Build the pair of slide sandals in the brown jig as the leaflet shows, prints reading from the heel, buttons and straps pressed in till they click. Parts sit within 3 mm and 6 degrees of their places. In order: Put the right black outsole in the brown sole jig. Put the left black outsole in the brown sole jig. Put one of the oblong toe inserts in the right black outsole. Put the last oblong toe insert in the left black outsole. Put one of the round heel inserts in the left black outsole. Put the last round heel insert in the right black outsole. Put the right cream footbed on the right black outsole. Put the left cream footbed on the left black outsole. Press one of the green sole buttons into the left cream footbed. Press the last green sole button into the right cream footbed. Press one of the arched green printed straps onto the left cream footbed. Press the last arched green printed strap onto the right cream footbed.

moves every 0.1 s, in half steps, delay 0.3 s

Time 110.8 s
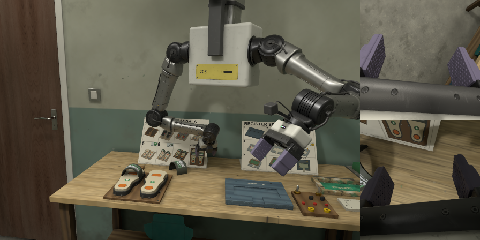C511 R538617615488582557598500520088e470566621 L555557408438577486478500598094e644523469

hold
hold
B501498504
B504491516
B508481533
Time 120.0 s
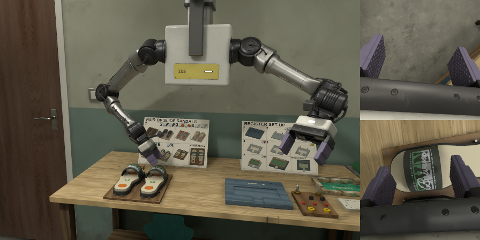C511 R472610569557582492485500401085e399534624 L582557423446577466447500585094e646523511

R461440505
R480466503
hold
hold
hold
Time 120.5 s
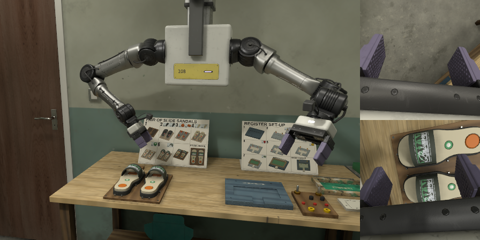C511 R460590570557582492485500401094e381509618 L582557423446577466447500585094e646523511

hold
hold
R498500501
R496500501
hold
hold
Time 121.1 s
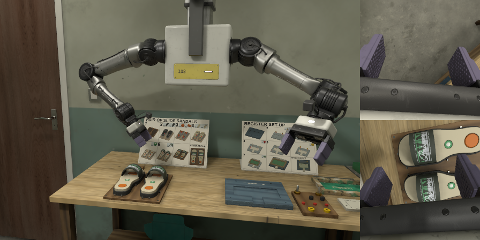C511 R460589571557582492485500401094e380507617 L582557423446577466447500585094e646523511

hold
hold
hold
hold
hold
